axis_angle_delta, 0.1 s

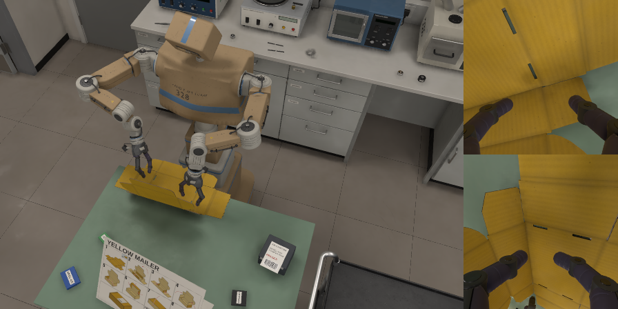R 436 -121 946, 42 34 -84, -90 7 -42, 30, tips 0 -24 146, 0 23 147. L 489 115 929, 29 -8 -95, 30 95 1, 66, tips 0 41 146, 0 -41 147. Base. Camera 1348 584 2506, -58 -19 -79, -32 95 1

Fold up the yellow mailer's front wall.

right position: -1.1 1.4 -0.1; rotation: -0.17 -0.40 0.90 9.6; gripper: 3.0; thumb: 0.0 0.0 0.0; index: 0.0 0.0 0.0
left position: -0.2 -1.2 0.2; rotation: 0.08 0.27 -0.96 2.1; gripper: 6.6; thumb: 0.0 0.0 0.0; index: 0.0 -0.1 0.1
